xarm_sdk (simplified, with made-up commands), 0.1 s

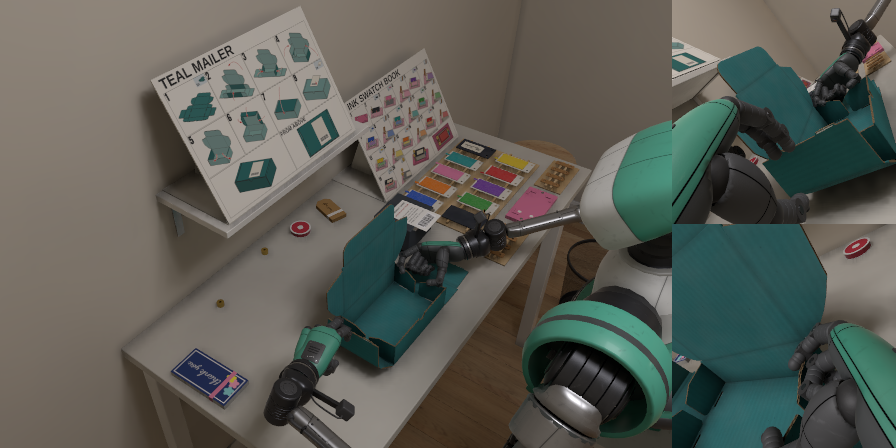R 485 -78 62, -1 94 -34, 100 0 -3, 37, tips 15 11 111, 15 82 113, 6 44 74, -10 40 66, -21 39 60. L 476 223 114, 15 -59 -79, -19 77 -61, 40, tips 15 -20 124, 24 -74 125, 6 -75 125, -10 -40 66, -21 -39 59. Base. Camera -13 855 1112, 47 -60 -64, -80 -60 -1
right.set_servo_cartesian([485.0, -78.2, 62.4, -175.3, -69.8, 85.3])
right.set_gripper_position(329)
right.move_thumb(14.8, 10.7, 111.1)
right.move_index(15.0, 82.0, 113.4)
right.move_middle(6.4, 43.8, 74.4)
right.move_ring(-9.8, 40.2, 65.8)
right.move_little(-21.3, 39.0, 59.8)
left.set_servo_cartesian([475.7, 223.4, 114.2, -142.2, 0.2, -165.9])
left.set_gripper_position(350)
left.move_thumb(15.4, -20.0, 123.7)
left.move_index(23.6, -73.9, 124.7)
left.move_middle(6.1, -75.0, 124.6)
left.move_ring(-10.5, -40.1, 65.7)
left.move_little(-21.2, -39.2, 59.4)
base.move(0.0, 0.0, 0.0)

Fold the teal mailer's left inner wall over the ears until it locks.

right.set_servo_cartesian([483.3, -77.8, 47.8, -170.9, -70.0, 81.4])
right.set_gripper_position(340)
right.move_thumb(6.9, 11.1, 110.4)
right.move_index(9.1, 85.2, 113.3)
right.move_middle(6.4, 43.8, 74.5)
right.move_ring(-9.6, 40.3, 64.9)
right.move_little(-21.0, 39.0, 59.9)
left.set_servo_cartesian([478.3, 227.1, 100.3, -140.0, 0.0, -162.9])
left.set_gripper_position(370)
left.move_thumb(15.2, -18.8, 124.3)
left.move_index(23.6, -75.3, 125.3)
left.move_middle(6.1, -75.7, 125.3)
left.move_ring(-9.5, -40.2, 66.1)
left.move_little(-21.2, -39.2, 60.4)
